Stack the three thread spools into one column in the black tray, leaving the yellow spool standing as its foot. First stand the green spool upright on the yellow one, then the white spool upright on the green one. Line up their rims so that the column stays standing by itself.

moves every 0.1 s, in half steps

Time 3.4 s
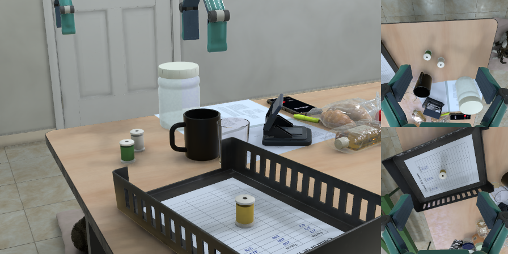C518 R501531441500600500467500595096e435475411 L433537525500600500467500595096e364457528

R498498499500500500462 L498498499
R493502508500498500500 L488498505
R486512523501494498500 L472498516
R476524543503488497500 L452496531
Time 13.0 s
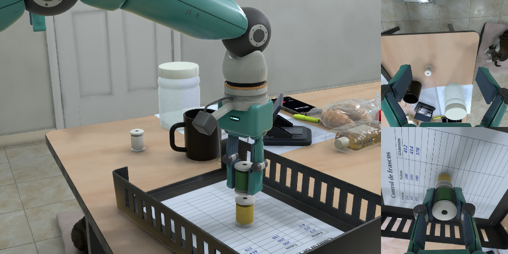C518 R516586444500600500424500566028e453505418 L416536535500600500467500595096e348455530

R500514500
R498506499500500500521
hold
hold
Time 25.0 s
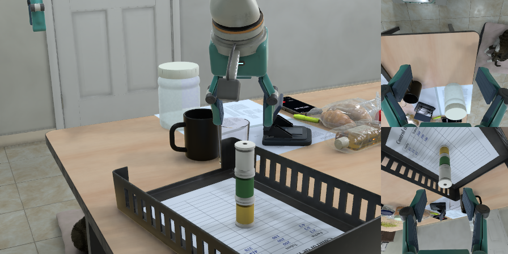C518 R514555433508591541402501519058e441483395 L416536535500600500467500595096e348455530

hold
hold
hold
hold
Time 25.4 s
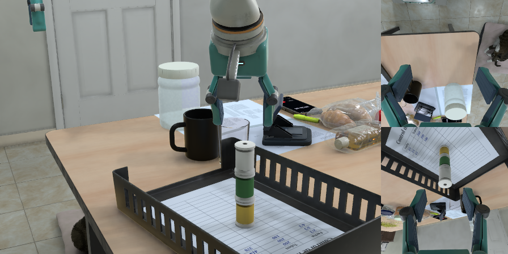C518 R514555433508591541402501519058e441483395 L416536535500600500467500595096e348455530

done
